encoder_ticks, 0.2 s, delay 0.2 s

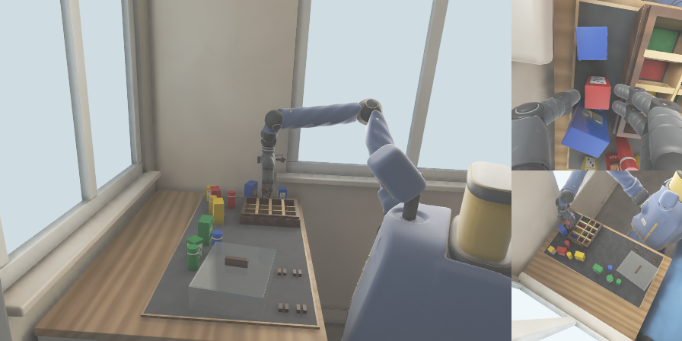R joints 148 40 -139 101 -77 38 15, 726 -379 87, 0 0 -100, -53 85 0, 54, tips 0 -39 176, 15 37 178, -15 38 178. Torso joints 290. Base. Camera -16 1051 672, 47 -83 -30, -86 -50 4
3733,2503,464,3202,1171,2485,2219,54,0,-39,176,15,37,178,-15,38,178,290,0,0,2048

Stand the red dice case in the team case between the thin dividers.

3726,2507,465,3207,1176,2478,2224,43,0,-32,176,15,31,178,-15,31,178,290,0,0,2048
